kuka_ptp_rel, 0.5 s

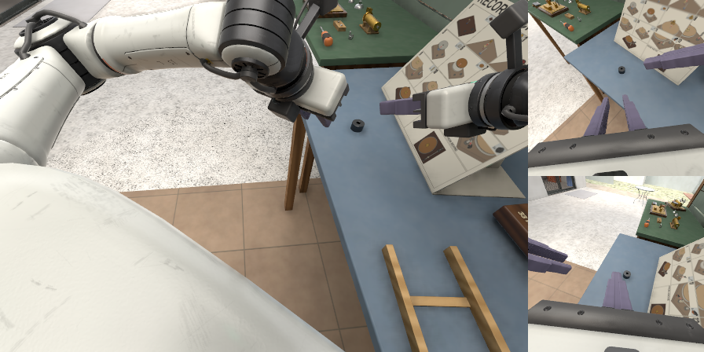R joints 75 23 -67 95 -116 55 15, 591 78 153, 48 65 -58, 80 -60 0, 0. L joints 84 51 -71 132 -124 92 74, 500 181 146, 67 -3 -74, -2 -100 2, 32. Torso joints 277. Base. Head 35 50. Camera 133 45 422, 53 37 -77, 57 -82 0

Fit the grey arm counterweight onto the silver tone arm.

R: PTP_REL {A1 0.06, A2 0.21, A3 0.10, A4 0.05, A5 0.25, A6 0.07, A7 -0.20}
L: PTP_REL {A1 -0.02, A2 -0.10, A3 -0.04, A4 -0.10, A5 -0.07, A6 -0.03, A7 0.01}
SET_base({forward 0.0, left 0.0, turn_left 1.31})
